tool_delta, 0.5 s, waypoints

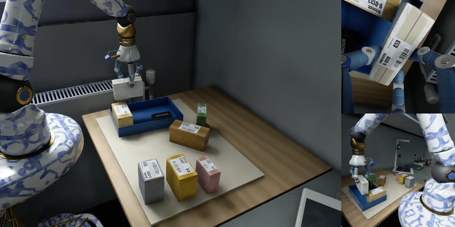R -155 463 991, 0 100 2, -29 -2 96, 39, tips 0 -36 147, 20 12 145, -20 12 145. Base. Camera 636, 1 53 85, 100 -2 0

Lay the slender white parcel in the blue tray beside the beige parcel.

R514501500501501490485t500513496i500492498m502492498 B500500500
